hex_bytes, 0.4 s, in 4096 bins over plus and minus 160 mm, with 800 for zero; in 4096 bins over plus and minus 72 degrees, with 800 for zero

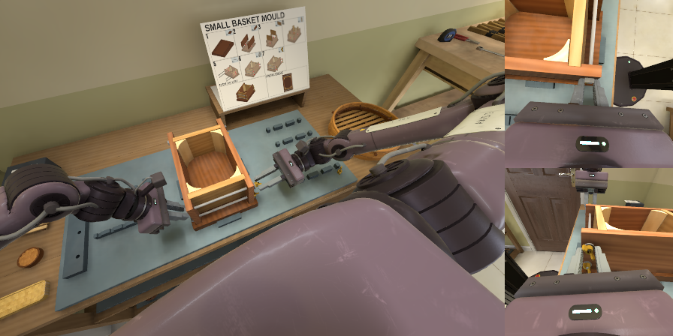R 24 508 288, -88 25 -39, -43 -13 89, 23. L -194 509 193, 46 86 21, 40 0 -91, 16. Base. Head -35 56. Camera 638, 0 83 56, 100 0 0

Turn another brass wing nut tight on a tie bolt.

7E78018028007FFAA0CBF800800800800800800FFF800800800800800
